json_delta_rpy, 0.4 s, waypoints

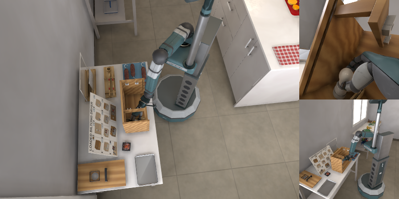R 113 661 858, -18 59 -79, 43 77 48, 35, tips 11 21 124, 21 72 126, 4 70 125. Base. Camera -191 1060 2426, 18 -36 -92, -89 -46 1

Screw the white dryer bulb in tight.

{"arm": {"position": {"x": 1.5, "y": 0.2, "z": -2.2}, "rotation": {"roll": 25.6, "pitch": 28.1, "yaw": 0.4}, "grip": 0.22, "thumb": {"thumb_x": 9.2, "thumb_y": 21.8, "thumb_z": -5.0}, "index": {"index_x": -0.8, "index_y": -13.5, "index_z": -3.3}, "middle": {"middle_x": 0.3, "middle_y": -5.2, "middle_z": -1.0}}, "base": {"forward": -0.1, "left": 0.0, "turn_left": 0.0}}
